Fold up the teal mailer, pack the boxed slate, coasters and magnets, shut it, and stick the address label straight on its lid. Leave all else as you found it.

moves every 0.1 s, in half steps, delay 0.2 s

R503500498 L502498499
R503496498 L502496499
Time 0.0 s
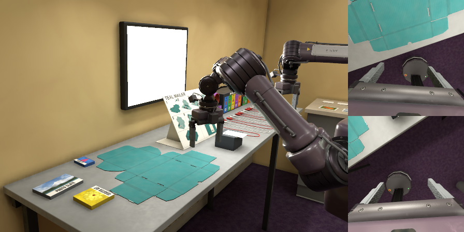C514 R622572557500600500586500551110e680508507 L531592503500600500586500551110e541516428

R501488497e492492502 L502488496e501492506
R501478497e493480504 L502478496e501480506
R502470496e493472504 L502468496e500470507
R502462496e492466502 L503462498e502464508
R503454498e488460500 L502452499e505460509
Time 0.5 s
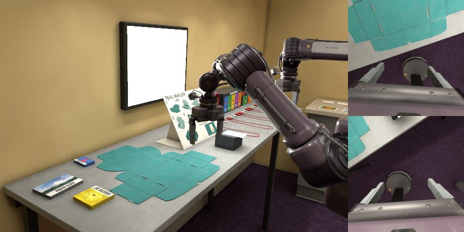C514 R622569557500600500586500551110e679505507 L531588503500600500586500551110e541514428

R502448499e485460497 L502448499e505458509
R502450499e486460499 L502450499e505458509
R502458496e492462502 L501456497e502460508
R503460498e493462504 L502460496e501462506
R502458499e492462502 L503460498e501462509
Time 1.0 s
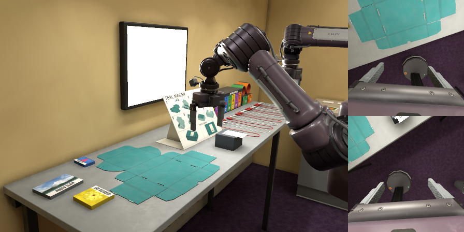C514 R622556557500600500586500551110e678494506 L531575504500600500586500551110e542502428

R502458499e492462502 L502456499e502460508
R502458496e492462502 L502456499e502460508
R502460496e493462504 L503460498e501462509
R502460496e493462504 L502460496e501462509
R503460498e492462502 L501458497e502462508
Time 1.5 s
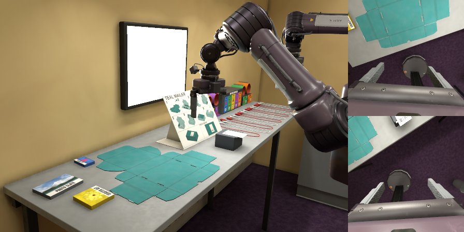C514 R622544557500600500586500551110e678482506 L531563504500600500586500551110e542491428

R503458498e489462502 L502456499e502460508
R502458499e490462503 L503458498e502460508
R501460497e493462504 L503460498e501460509
R502458496e493462504 L502458496e501462509
R503458498e492462502 L502458496e502462508
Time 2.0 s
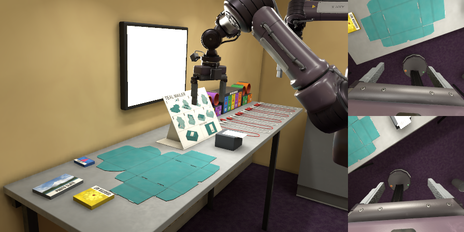C514 R622533557500600500586500551110e679471506 L531552503500600500586500551110e542479428

R503458498e490462503 L502458499e502462508
R502458496e490462503 L502458499e503460510
R502460496e493462504 L503458498e502460508
R503468498e497464506 L502464496e498464508
R503476498e498470508 L502474496e496470509
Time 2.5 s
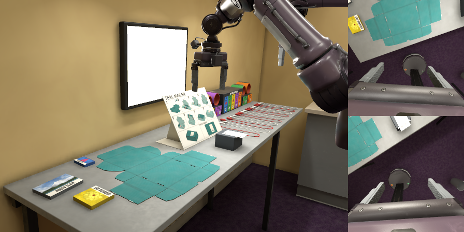C514 R622521557500600500586500551110e679459506 L531540504500600500586500551110e541467428

R502486496e494484506 L503486498e501484509
R501494497e490498503
hold
hold
L501496497
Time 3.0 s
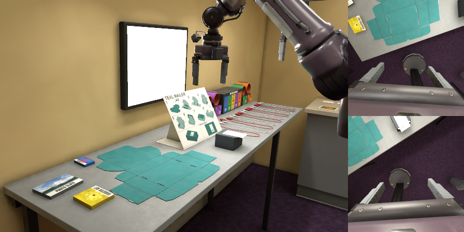C514 R622517557500600500586500551110e680452507 L531536503500600500586500551110e541461428

hold
hold
B504501503
B510502507
R500500500 B516503511
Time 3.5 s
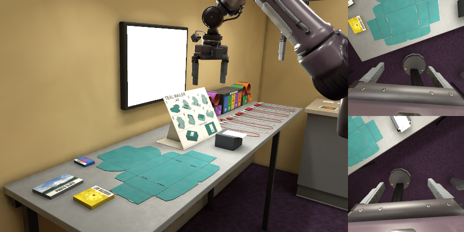C514 R622516557500600500586500551110e680452507 L531536503500600500586500551110e541461428

B521504514
B527505518
B532506522
B535507525
B538508527
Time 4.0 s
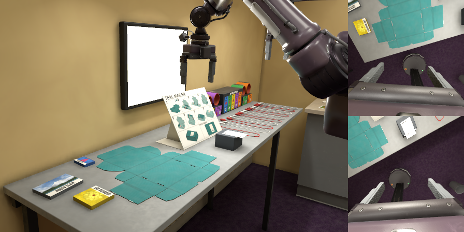C514 R607517565500600500583500556110e668452516 L519536506500600500583500555110e534461431

B541508528
B543509530
B544509531
B545509531
B545509531
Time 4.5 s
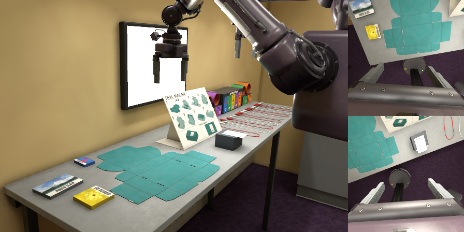C514 R572516577500600500576500565110e637452537 L491536508500600500576500565110e515461435

B544509530
B541509528
B538508527
B535507525
B532506522
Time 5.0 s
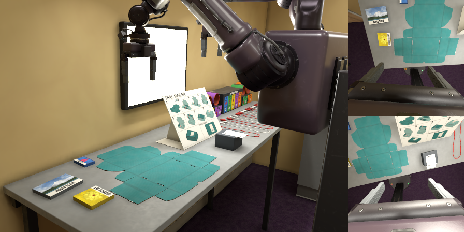C514 R540517584500600500568500573110e613452550 L467536507500600500569500573110e500461437

B527505518
B521504515
B516503511
B511502507
hold
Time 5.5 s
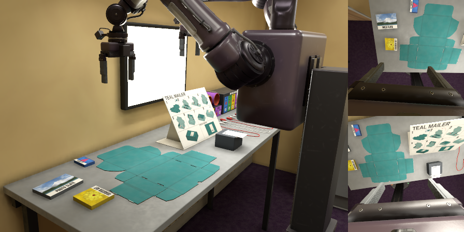C514 R516517587501600500563500578110e589452560 L450536505501600500563500578110e486461437

hold
hold
hold
hold
hold
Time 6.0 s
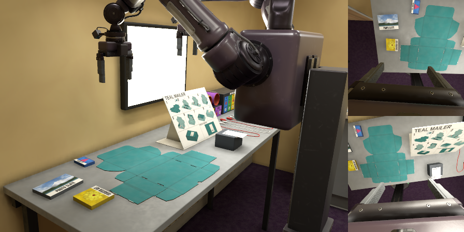C514 R516516587500600500562500578110e588452561 L450535504500600500562500578110e486461437

hold
hold
hold
hold
R499548487500478504500e511514528 L537532492503520501487
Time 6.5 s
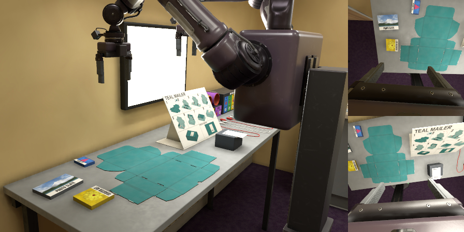C514 R515517587500600500562500578110e587452561 L449536505500600500562500578110e486461437

R488598475500454507500e526532557 L567568489504540500474
R485612470499448510500e519540561 L578578487504546500500
R485612470497448511500e509548560 L578576487505546501467
R487612469497448511500e499564563 L578576487505546501500e474536475
R488610470500448512500e490574563 L578576487504548500483e470544485
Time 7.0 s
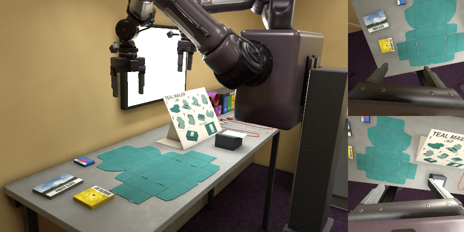C514 R512536582495600499534503594110e592457570 L463550502500600503582498557083e482464429

R486610471500448512500 L578576487504548500500e468548493
R486610471499448510500e479560535 L577576486504546500487e469546499
R487610469499448510500e474564531 L577576486504546500500
R487608469497448511500e472570528 L577576486504546500487e478536517
R488610470499448510500 L579576485505546501500
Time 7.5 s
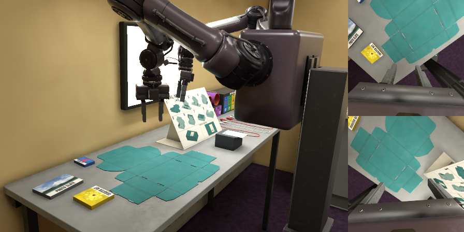C514 R508568574488599493484505599110e590474584 L484572499502600507599497515046e475476424

R486610471500448512500e463570516 L578576487505546501488e476542535
R488608470500448512500e462572510 L575576487504546500500e477546543
R486608471499450510500e460570502 L575576487504546500488e476560546
R481604472499456510500e455568494 L577576486504546500500e477578548
R476594470500466507500e455574489 L576576488504544500492e481580552
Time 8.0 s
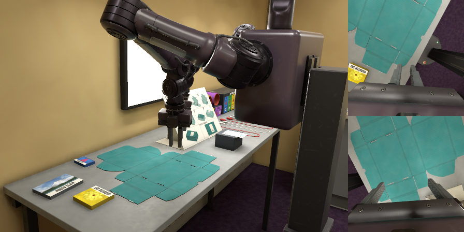C514 R503599566484597484437503578110e581493590 L505594496505599510595498470015e469486432

R469582470500480504500e451570482 L567576496504538500500
R465568472499492503500 L555572508503528501500
R478538482 L540568525503516501500
R494508494 L525560536503506501500
R502496499 L516534523
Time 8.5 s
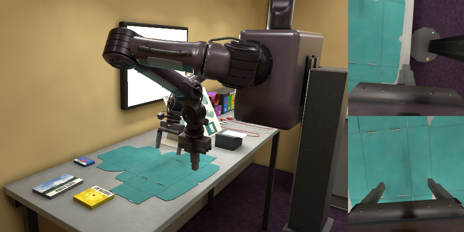C514 R495622558484596479421500562110e568511586 L523615496508599511579500439000e466506449

L507508508500500500500
hold
hold
hold
hold
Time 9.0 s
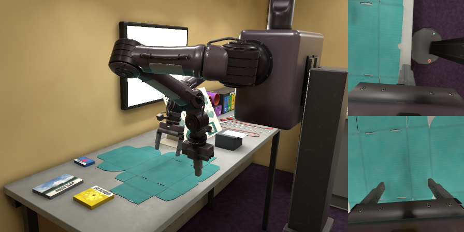C514 R495622558483596479422500562110e568512585 L525621500508599511578500438000e467513457

hold
R504498500
hold
L501498497
hold
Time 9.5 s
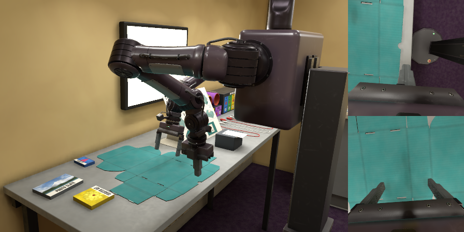C514 R495622558484596479422500562110e568512586 L525621500508599511578500438000e467513457

hold
R494532490 L502528499
R488564484 L500552500e503532510
R490560487 L501538497
R495538496
